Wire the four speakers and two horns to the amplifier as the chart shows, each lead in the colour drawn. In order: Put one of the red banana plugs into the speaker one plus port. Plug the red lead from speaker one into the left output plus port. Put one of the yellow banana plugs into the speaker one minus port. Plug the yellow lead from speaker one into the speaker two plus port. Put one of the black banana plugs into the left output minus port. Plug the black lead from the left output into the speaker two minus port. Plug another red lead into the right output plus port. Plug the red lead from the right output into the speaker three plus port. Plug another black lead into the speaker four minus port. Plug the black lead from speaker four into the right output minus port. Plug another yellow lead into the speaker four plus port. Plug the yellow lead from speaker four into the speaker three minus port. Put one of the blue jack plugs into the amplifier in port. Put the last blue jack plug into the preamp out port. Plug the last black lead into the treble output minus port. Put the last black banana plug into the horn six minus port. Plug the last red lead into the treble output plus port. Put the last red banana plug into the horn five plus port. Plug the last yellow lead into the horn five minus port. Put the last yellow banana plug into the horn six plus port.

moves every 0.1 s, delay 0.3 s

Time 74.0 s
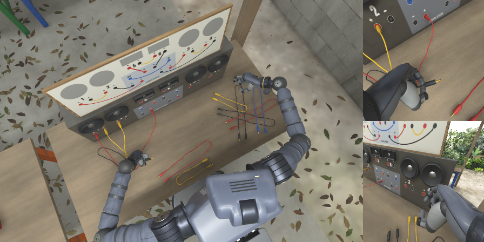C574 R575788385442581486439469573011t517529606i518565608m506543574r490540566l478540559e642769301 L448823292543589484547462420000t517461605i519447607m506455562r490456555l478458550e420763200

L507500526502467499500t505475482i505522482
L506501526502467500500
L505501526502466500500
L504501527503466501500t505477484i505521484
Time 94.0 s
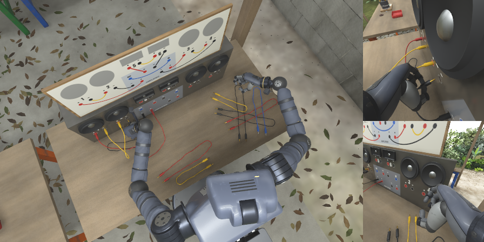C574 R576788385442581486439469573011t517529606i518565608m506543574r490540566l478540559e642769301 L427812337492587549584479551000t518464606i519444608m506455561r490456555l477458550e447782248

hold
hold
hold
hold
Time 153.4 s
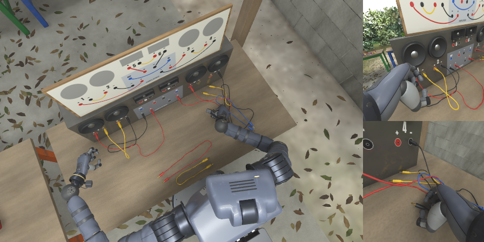C574 R551838366468591526564500577011t517528606i517566608m506543574r490541566l479539559e621787296 L394788289544581540526531409012t517472606i517434608m507456574r490460566l479461560e423759184

R500504500
hold
Ri500499500
hold
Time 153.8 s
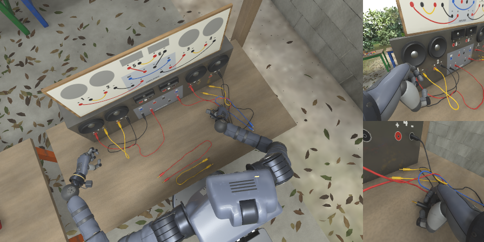C574 R551840366468591526564500577011t517528606i517566608m506543574r490541566l479539559e621788296 L394788289544581540526531409012t517472606i517434608m507456574r490460566l479461560e423759184

hold
R500500500t500503501i500496500
R500499500t500505500i500495500
hold
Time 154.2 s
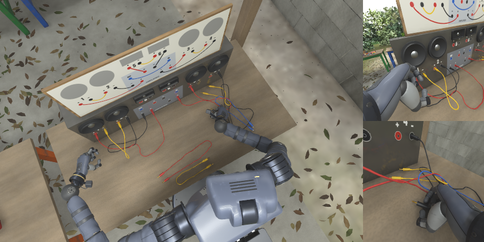C574 R551840366468591526564500577011t517528606i518565608m506543574r490541566l479539559e621788296 L394788289544581540526531409012t517472606i517434608m507456574r490460566l479461560e423759184

Rt500503500i501495500
Ri501495500
Rt500501500i501495500
Rt500502500
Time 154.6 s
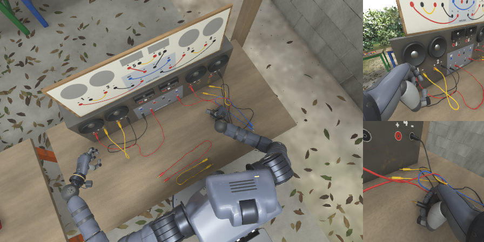C574 R551840366468591526564500577003t517533606i518560608m506543574r490541566l479539559e621788296 L394788289544581540526531409012t517472606i517434608m507456574r490460566l479461560e423759184

Rt501504498i501495497
Rt502515492i503485491m500500497r500500498l500500498
Rt503523485i505478484r500500497
Rt503525483i505477482m500500497l501500497
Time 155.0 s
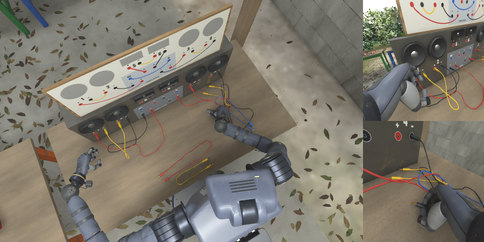C574 R551839366468591526564500577001t517534607i519557608m506543574r490541566l479539559e621788296 L394788289544581540526531409012t517472606i517434608m507456574r490460566l479461560e423759184

Rm500500497r500500497
Ri506477482m500500497r500500497l501501498
Rt504524483m500500497l500500498
Ri506476482m500500497r500500497l500500498
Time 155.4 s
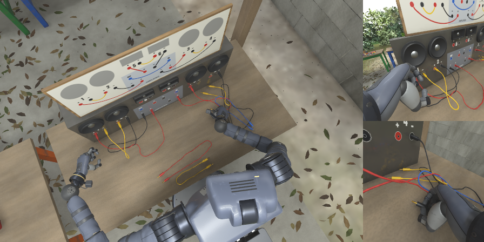C574 R551840366468591526564500577000t517536606i519556608m506543570r490541563l479539556e621788296 L394788289544581540526531409012t517472606i517434608m507456574r490460566l479461560e423759184

hold
R500497500499501500500t504525482i506475481m500500497r500501497l500501498
R498491499498501501500e501498505
R493485497495502505500
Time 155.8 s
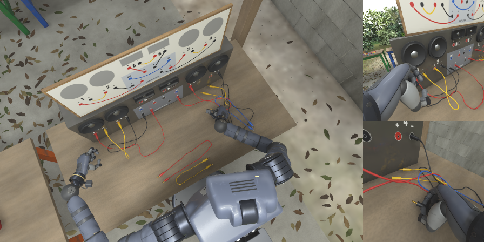C574 R551839366468591526564500577000t518536606i519556608m506543567r490540559l479540554e621788296 L394788289544581540526531409012t517472606i517434608m507456574r490460566l479461560e423759184

R487481495491505511500i506475480m500501498r500501498l500501498
R480478491488507517500
R473477487486508522500
R469478485486509525500e488508493
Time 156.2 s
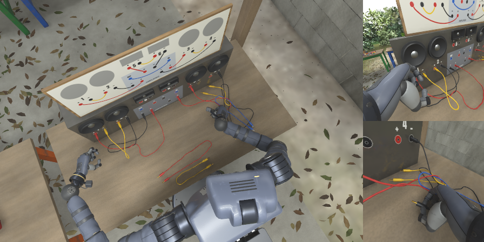C574 R546832364459589519567515573000t518536606i519556608m506544564r490542557l478541551e620787297 L394788289544581540526531409012t517472606i517434608m507456574r490460566l479461560e423759184

R466479484487510525500e485509491
R464481484487511525500e480511487
R462482484487511525500e476513484
R459484485488511524500e472513484
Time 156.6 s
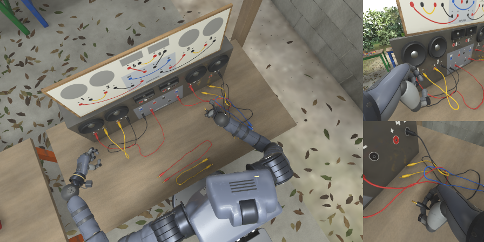C574 R531822357431572511564552557000t518536606i519556608m506544563r490542556l478542551e615791294 L394788289544581540526531409012t517472606i517434608m507456574r490460566l479461560e423759184

R455487487487511522500e467512486
R452494493486509518500e461509494
R449504502486504511500e462502514
R451514512487499506500e467493532
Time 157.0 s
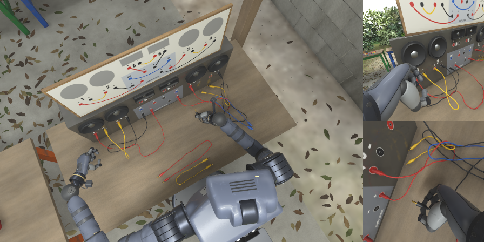C574 R512815351412547512548581534000t518536606i519556608m506544563r490542556l478542551e602796288 L394788289544581540526531409012t517472606i517434608m507456574r490460566l479461560e423759184

R456520523488497504500e472486542
R462520528490498504500e475483541
R467514528493500505500e477483534
R475508523497501504500e480487522
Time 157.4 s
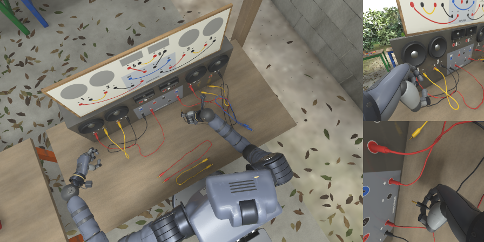C574 R493820356409540504540590519000t518536606i519556608m506544563r490542556l478542551e588794298 L394788289543581540526531409012t517472606i517434608m507456574r490460566l479461560e423759184

R485505517
R493503510
hold
hold
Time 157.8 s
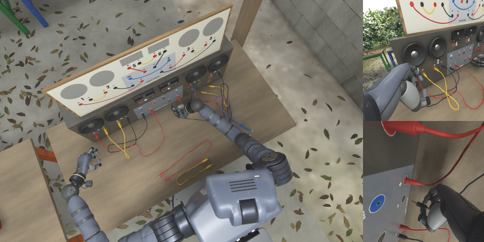C574 R482824365406535502535593513000t518536606i519556608m506544563r490542556l478542551e579789309 L394788289543581540526531409012t517472606i517434608m507456574r490460566l479461560e423759184

hold
hold
R500500501501500501500
R499500503504499502500e505499503
R499499504504498502500
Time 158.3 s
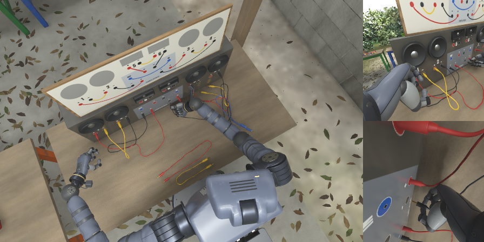C574 R481824367407536502536593513000t518536606i519556608m506544563r490542556l478542551e578788309 L394788289544581540526531409012t517472606i517434608m507456574r490460566l479461560e423759184

R498499505e503496507
R497500505e501495508
R497499506
R497499506501501500500
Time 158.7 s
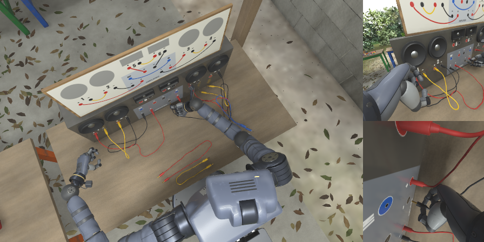C574 R481824368406533502533593517000t518536606i519556608m506544563r490542556l478541551e579787311 L394788289544581540526531409012t517472606i517434608m507456574r490460566l479461560e423759184

R498499506501502501500
R498498506501503501500
R499500500500499499500
hold
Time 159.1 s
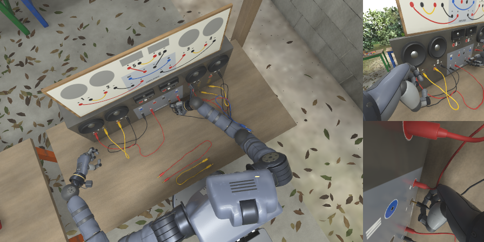C574 R480824370406533504533593517000t517536606i519556608m506544563r490542556l478542551e579787312 L394788289544581540526531409012t517472606i517434608m507456574r490460566l479461560e423759184

hold
hold
R499499500500499500500
hold
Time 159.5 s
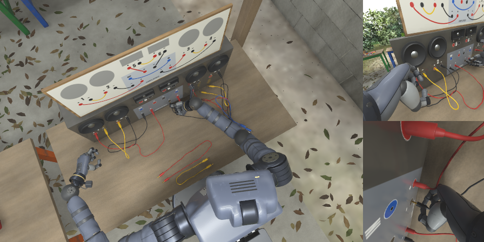C574 R480824370406533504534593517000t517536606i519556609m506544563r490542556l478541551e579787312 L394788289544581540526531409012t517472606i517434608m507456574r490460566l479461560e423759184

hold
R498500501
R498499499
R500499497
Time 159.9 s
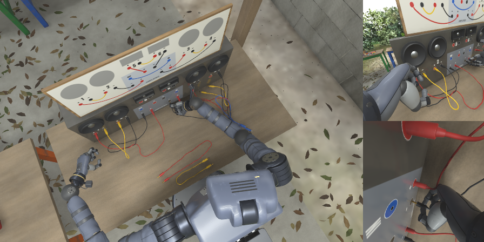C574 R480824370406533504533593517000t518536606i519556609m506544563r490542556l478541551e579787312 L394788289544581540526531409012t517472606i517434608m507456574r490460566l479461560e423759184

R501500497500499500500
R501500497
hold
hold
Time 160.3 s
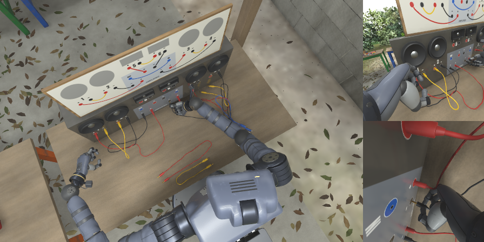C574 R481824369406533504533593518000t518536606i519556609m506544563r490542556l478541551e580787311 L394788289544581540526531409012t517472606i517434608m507456574r490460566l479461560e423759184

hold
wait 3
R499499501500499500500
R499499501500498501500
R498499501
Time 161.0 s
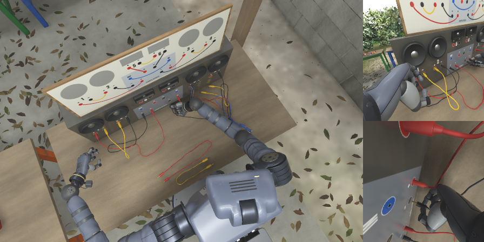C574 R481824368406533503533593518000t518536606i519556609m506544563r490542556l478541551e580787311 L394788289544581540526531409012t517472606i517434608m507456574r490460566l479461560e423759184

R499500502
R498499504
R497499505500501500500
R497499506501502500500
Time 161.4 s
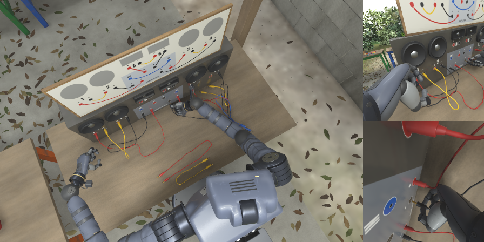C574 R480824369405532502532593518000t518536606i519556609m506544563r490542556l478541551e580787312 L394788289544581540526531409012t517472606i517434608m507456574r490460566l479461560e423759184

R498498506502503500500
R499498505502503501500
R499498505
R499500500500499500500
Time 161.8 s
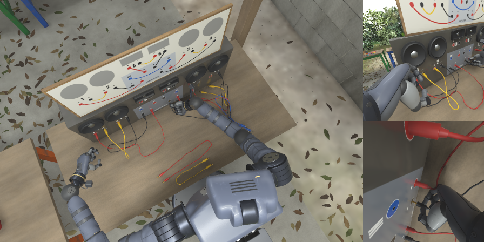C574 R480824370406532505533593518000t517536606i518556609m506544563r490542556l478541551e579787312 L394788289544581540526531409012t517472606i517434608m507456574r490460566l479461560e423759184

R499499500499498499500
hold
hold
hold
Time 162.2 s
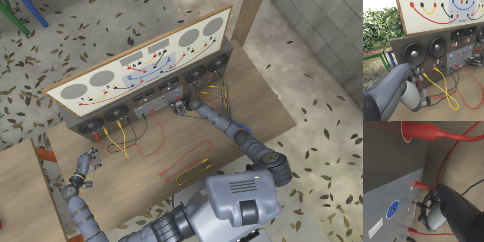C574 R480824370405532506532593518000t517536606i518556609m506544563r490542556l478541551e579787311 L394788289544581540526531409012t517472606i517434608m507456574r490460566l479461560e423759184

hold
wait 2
R499497506501501500500t505528478i507472476m500501500r500501500
R499496510501504500500t505530476i507471474
R498496511500506499500i508470473
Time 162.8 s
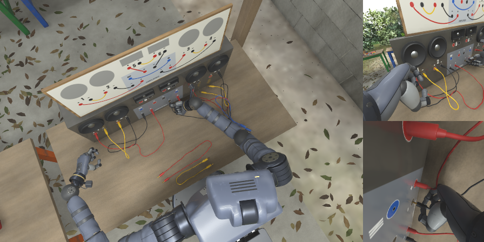C574 R480824370406533506533593517000t517536606i518556609m506544563r490542556l478541551e579787312 L394788289544581540526531409012t517472606i517434608m507456574r490460566l479461560e423759184

R496496511499506499500
R494496513498504499500t507529475
R493496515498502499500
R492497515499501499500
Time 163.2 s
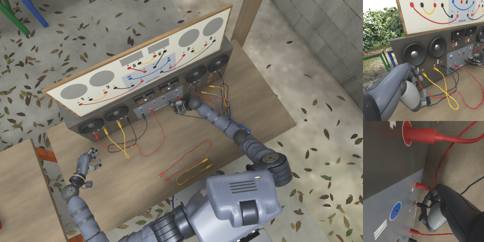C574 R480823372407534512535593514000t515538606i518558609m506545563r490543556l478541551e577787311 L394787289543581540526531409012t517472606i517434608m507456574r490460566l479461560e423759184

R492497515
R492498514500499500500
hold
hold
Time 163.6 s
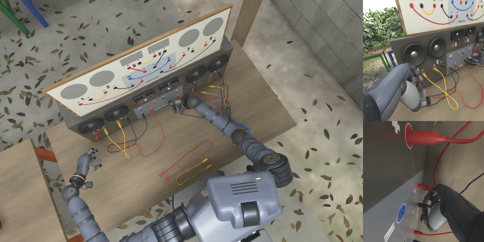C574 R480823374408536514537592510000t513539606i518559609m506545563r490543556l478541551e574785313 L394787288543581540526531409012t517472606i517434608m507456574r490460566l479461560e423759184

R493499511501499501500
R494499510t510527477i508469474
R495499507501497501500t508521486i506475481m500499502r500499502l500499501
R497499504500495501500t506505496i502491493m500498507r500498506l501498505
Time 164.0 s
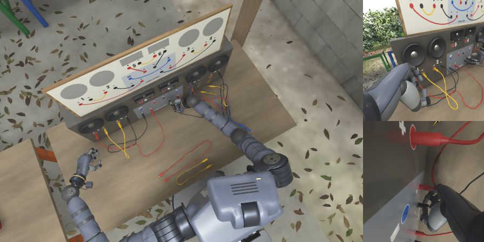C574 R479823375408537514538592509000t513539605i518559609m506545563r490543556l478541551e573785313 L394787288543581540526531409012t517472606i517434608m507456574r490460566l479461560e423759184

R498499502500495500500t505492501i500505498m500499507l501497506
R498498500500495500500t504489502i499508499r500499508l501499507
R498498499t503489503i499509500m500500502r500499506
R500499499t500494500m500500502r500499505
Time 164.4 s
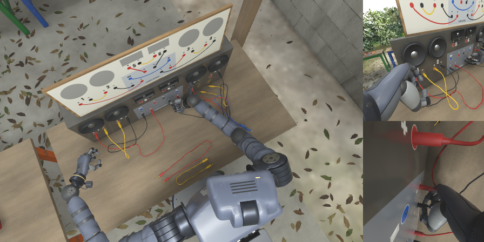C574 R480823374408537511538592510000t516537605i518559608m506543569r490541561l479539555e574785314 L394788289543581540526531409012t517472606i517434608m507456574r490460566l479461560e423759184

R505498499t500499499i500503500m500500504r500500503l500500501
R513495497501498499500t499501499
R527489496503497495500r499501501
R538482495505496490500i500499500r500500499e532498506
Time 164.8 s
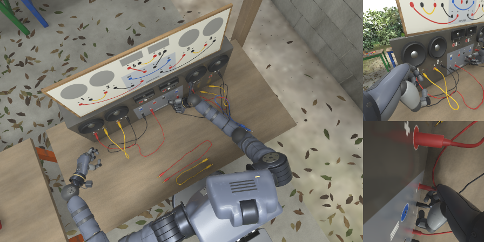C574 R481822373407537509537592512014t518527607i517568608m506544573r490540568l479539559e576785313 L394788289544581540526531409012t517472606i517434608m507456574r490460566l479461560e423759184

R536470492510496485500i500498500
R528461491515497482500i500497500r500500498
R524458497518496481500i500498500
R526463506519494481500
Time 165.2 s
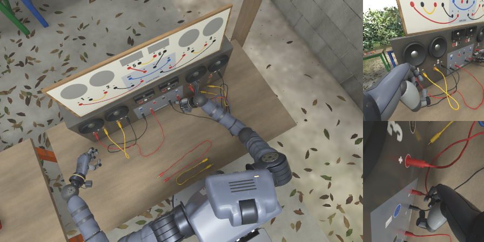C574 R496812371414551510551582524013t517528607i517567608m506544574r490540567l479539559e587785315 L394788289543581540526531409012t517472606i517434608m507456574r490460566l479461560e423759184

R533478518517492482500
R540494528513490483500e527482517
R544507532510490483500e529482514
R543514533508490484500e527484509
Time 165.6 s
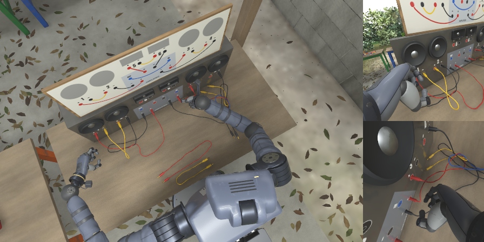C574 R509801375429569518567557548012t517528607i517566608m506544574r490540566l479539559e594779322 L393788289544581540526531409012t517472606i517434608m507456574r490460566l479461560e423759184

R540521532506491484500e523487506
R538525531506492485500
R536528530507492485500
R535530529507492484500
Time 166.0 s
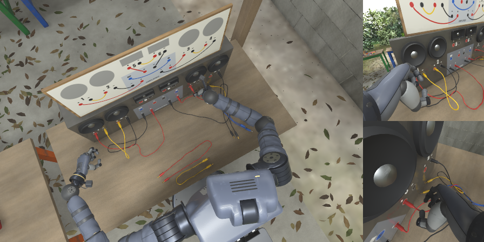C574 R526807388443581517570536562012t517528607i517566608m506544574r490540566l479539559e605772326 L394788289543581540526531409012t517472606i517434608m507456574r490460566l479461560e423759184

R532532527509492484500
R527530523510492486500
R517525514508494490500
R508517507506497495500e500501499
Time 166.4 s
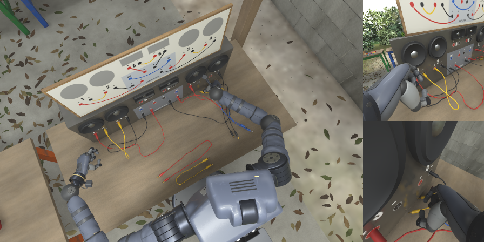C574 R543822402463590521566510574012t517528607i517566608m506544574r490540566l479539559e610770326 L394788289543581540526531409012t517472606i517434608m507456574r490460566l479461560e423759184

R503509502503499498500
hold
hold
R500500500
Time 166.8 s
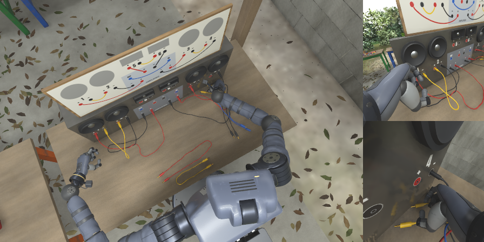C574 R547828405469591526563499578012t517528607i517566608m506544574r490540566l479539559e611771326 L394788289544581540526531409012t517472606i517434608m507456574r490460566l479461560e423759184

R500501500
R500505503
R501509506
R502512508
R503514508
R503513508500501501500
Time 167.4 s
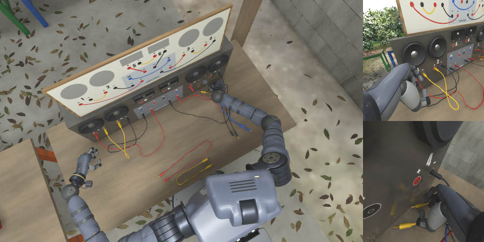C574 R547830406469591526563500577012t517528607i517566608m506544574r490540566l479539559e609771326 L394788289544581540526531409012t517472606i517434608m507456574r490460566l479461560e423759184

R502512507
R501510504
R500509501
R501508500
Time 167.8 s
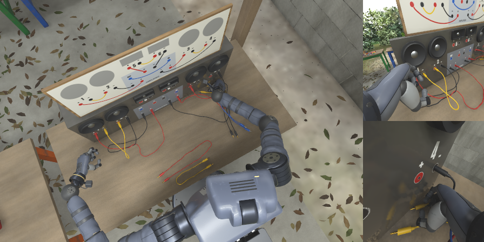C574 R548835409468591526564500577012t517528607i517566608m506544574r490540566l479539559e606773326 L394788289544581540526531409012t517472606i517434608m507456574r490460566l479461560e423759184

R500506499500499500500
R500503498500497500500
R500502497500494500500l501500500
R500501495500489500500
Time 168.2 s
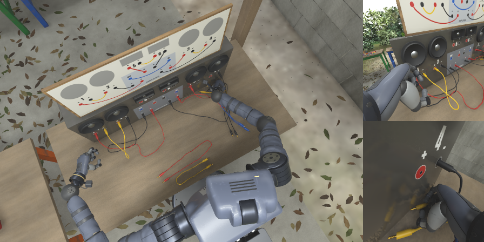C574 R548839410468591526564500577012t517528607i517566608m506544574r490540566l479539559e605774325 L394788289544581540526531409012t517472606i517434608m507456574r490460566l479461560e423759184

R500500493500485500500
R500500492500484500500
R499500492499484501500
R499500494499487501500e513491502
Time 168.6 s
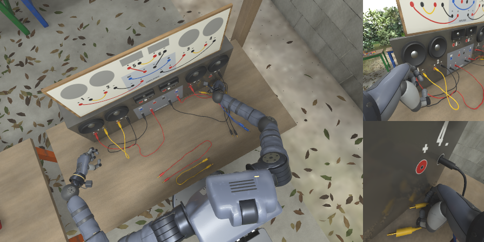C574 R547840408466591522554500584012t518528607i517566608m506544574r490540566l479539559e610773325 L394788289544581540526531409012t517472606i517434608m507456574r490460566l479461560e423759184

R500500496500492500500
R500500499500496500500
hold
R500499500
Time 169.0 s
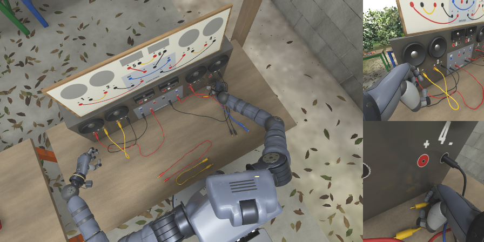C574 R547840405462591514536500593012t517528607i517566608m506544574r490540566l479539559e615770325 L394788289544581540526531409012t517472606i517434608m507456574r490460566l479461560e423759184

hold
hold
R500500500502495499500t500501500
R500500499503489498500t500506498i501494498m500500499r500500499l500500499
